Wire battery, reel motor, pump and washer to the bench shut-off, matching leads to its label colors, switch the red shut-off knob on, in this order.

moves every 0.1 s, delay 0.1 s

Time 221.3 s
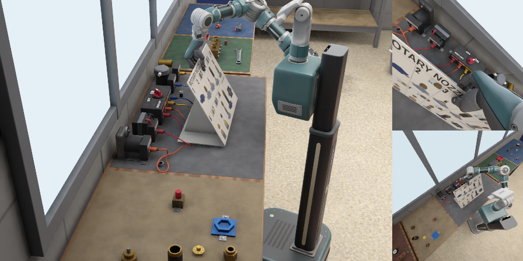C531 R506719739547588494413547511000t515538625i522552625m504553625r487552622l473551608e566670796

R500502498t500499499i500503500m500503500r500503500l500503500
Rt501497499i500506500m500507500r500507500l500507500
Rt502490500i500512501m500512501r500511499l499512501
Rt502488500i500511501m500512501r501509499l499510501
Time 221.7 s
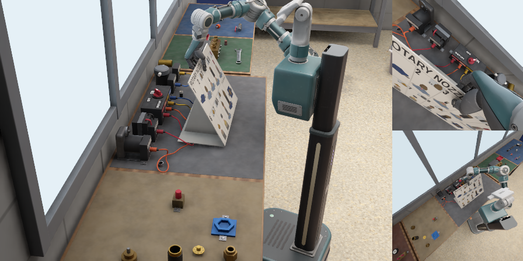C531 R506719739547588494413547511007t514534624i521556624m504556625r487556622l473556608e566670796

Rt502489500i500508501r500509500l500510501
Rt500497500l500507500
R501499499500500501500i500502500
hold
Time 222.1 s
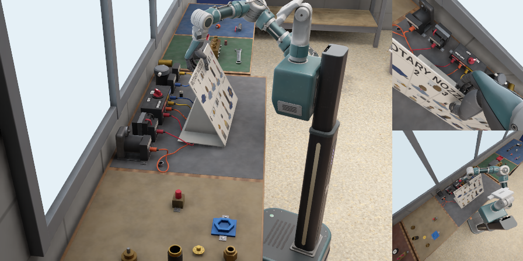C531 R506720739547588494413547511030t516523624i521567626m504568626r487567621l472568609e566670796

Rt500502501l500501500
Rt500501500
R500499498
R499497498
R495489499
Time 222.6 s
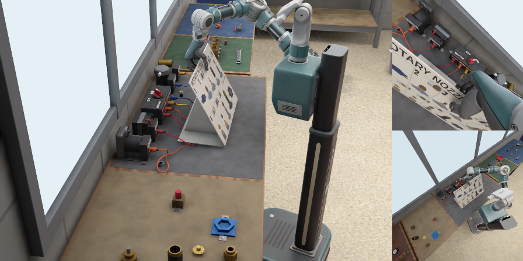C531 R506720739546588494412547511028t515525624i522568625m504568626r487568622l472571609e566670797

R491478500
R494460499501500505500
R503446497502500510500e516476493
R526443495503500514500e533470503
